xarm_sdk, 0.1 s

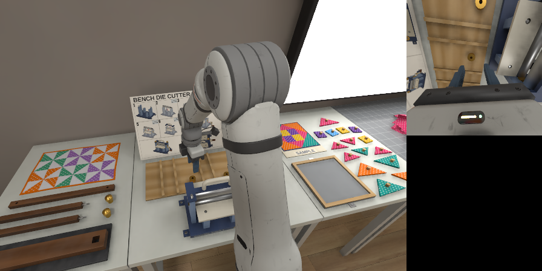R 531 60 920, 0 0 -100, -98 -21 0, 45. Base. Camera 8 132 1500, 76 -16 -63, -21 -98 0
arm.set_servo_cartesian([530.5, 60.1, 920.2, -179.8, -0.1, -78.2])
arm.set_gripper_position(348)
base.move(0.0, 0.0, 0.0)

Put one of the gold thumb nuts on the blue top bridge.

arm.set_servo_cartesian([540.0, 64.0, 889.1, -179.3, 0.1, -77.6])
base.move(0.1, 0.0, 0.0)
